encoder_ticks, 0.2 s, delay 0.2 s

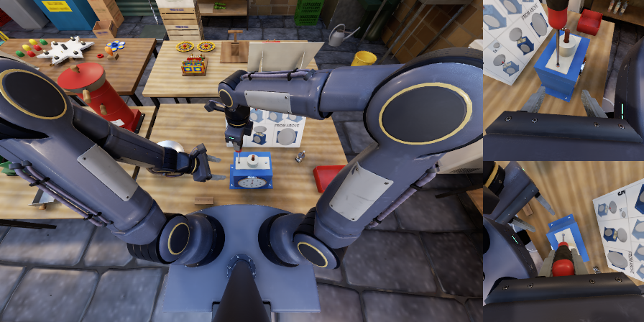R joints -44 28 -3 101 -15 65 155, 365 11 308, 0 0 -100, 96 -29 0, 29. L joints -6 23 -17 141 79 31 22, 321 89 186, 21 -67 -72, -96 -30 0, 72. Torso joints 573. Base. Head 0 62. Camera 37 1 788, 47 0 -88, 0 -100 0
1550,2365,2010,3198,1874,2788,3814,29,1975,2310,1856,3656,2943,2403,2298,72,573,0,0,2048,2048,2752

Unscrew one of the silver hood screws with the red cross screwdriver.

1622,2368,2102,3202,1829,2791,3388,0,1975,2310,1856,3655,2942,2404,2299,72,573,0,0,2048,2049,2751
